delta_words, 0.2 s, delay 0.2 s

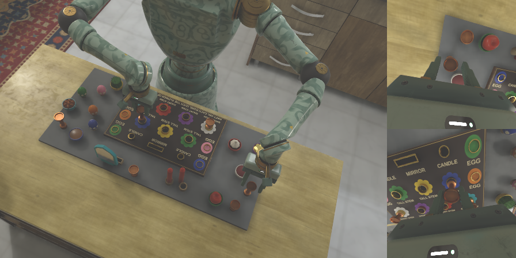R -98 993 662, 0 100 0, -93 0 38, 34. L 294 1005 390, -11 96 -25, -93 0 38, 50. Base. Camera 1096, 8 86 51, 100 -9 0

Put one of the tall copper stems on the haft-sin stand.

R down 16 away 1 tipaway 0 close 3 L left 1 down 19 away 1 tipaway 0 B500500500
